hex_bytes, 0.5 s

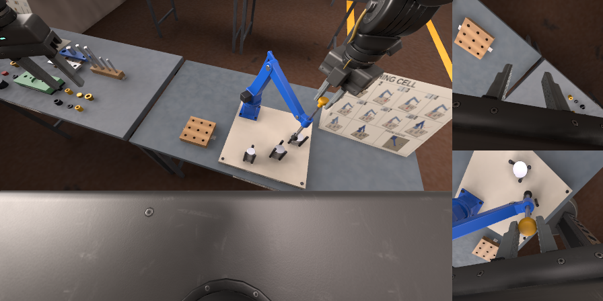R 283 330 320, 0 100 1, 54 0 -84, 27. L -389 255 308, 0 100 0, -99 0 -15, 48. Base. Head 0 64. Camera 657, 0 90 43, 100 0 0

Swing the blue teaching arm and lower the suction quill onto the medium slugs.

5AE7C98037FA80DA2EFFF80080080080080080090F800800800800800
